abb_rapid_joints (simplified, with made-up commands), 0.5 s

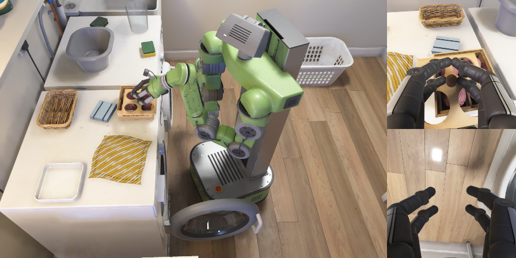R joints 104 -12 8 116 126 140 32, 10 -482 429, -1 -3 -100, 99 -17 0, 50, tips 18 -33 146, 18 33 147, -18 33 147, -18 -33 146. L joints -40 6 90 72 50 -148 152, 477 -86 973, 72 -40 -57, -49 -87 0, 0, tips 18 6 146, 18 -7 146, -18 -16 146, -18 17 146. Torso joints 354. Base. Camera 584 843 1914, -22 -57 -79, -93 36 0
T_ROB_R: MoveAbsJ [104.1,-12.2,7.6,115.5,126.0,140.4,31.6], v10, fine, tool0;
T_ROB_R: g_MoveTo 50.4;
T_ROB_R: Set_thumb [18.4,-33.5,146.4];
T_ROB_R: Set_index [18.4,32.9,146.9];
T_ROB_R: Set_middle [-18.4,32.9,146.9];
T_ROB_R: Set_ring [-18.4,-32.8,146.3];
T_ROB_L: MoveAbsJ [-40.0,6.2,89.8,71.7,50.4,-147.6,152.3], v10, fine, tool0;
T_ROB_L: g_MoveTo 0.0;
T_ROB_L: Set_thumb [18.4,6.1,146.0];
T_ROB_L: Set_index [18.4,-7.0,146.1];
T_ROB_L: Set_middle [-18.4,-15.9,146.3];
T_ROB_L: Set_ring [-18.4,16.9,146.1];
Set_torso [354.0];
Set_base [0.0,0.0,0.0];

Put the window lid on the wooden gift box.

T_ROB_R: g_MoveTo 50.6;
T_ROB_R: Set_index [18.4,33.2,147.0];
T_ROB_R: Set_middle [-18.4,33.3,147.0];
T_ROB_R: Set_ring [-18.4,-33.5,147.0];
T_ROB_L: MoveAbsJ [-42.0,8.5,86.4,72.7,46.7,-145.7,149.7], v30, fine, tool0;
T_ROB_L: Set_thumb [18.4,4.0,145.1];
T_ROB_L: Set_index [18.4,-3.4,144.4];
T_ROB_L: Set_middle [-18.4,-11.0,144.9];
T_ROB_L: Set_ring [-18.4,12.6,144.7];
